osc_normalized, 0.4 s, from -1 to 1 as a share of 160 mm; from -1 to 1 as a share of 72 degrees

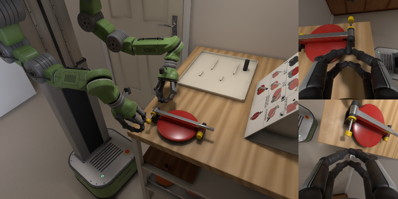R 542 -65 97, 24 32 -92, 84 40 36, 0, tips 18 -6 146, 18 7 146, -18 6 146, -18 -6 147. L 511 145 70, 21 -61 -76, -98 -17 -13, 14, tips 19 15 147, 18 -15 146, -18 -6 146, -18 6 146. Base. Camera 941 -424 671, -52 56 -64, 77 63 -7

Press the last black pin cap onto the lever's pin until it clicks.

[-0.018, 0.106, -0.213, 0.056, 0.058, -0.148, 1.00, 0.000, 0.000, 0.000, 0.000, 0.000, 0.000, 0.000, 0.000, 0.000, 0.000, 0.000, 0.000, -0.017, -0.044, -0.100, -0.022, 0.016, 0.005, 1.00, 0.000, 0.000, 0.000, 0.000, 0.000, 0.000, 0.000, 0.000, 0.000, 0.000, 0.000, 0.000, 0.000, 0.000, 0.000]
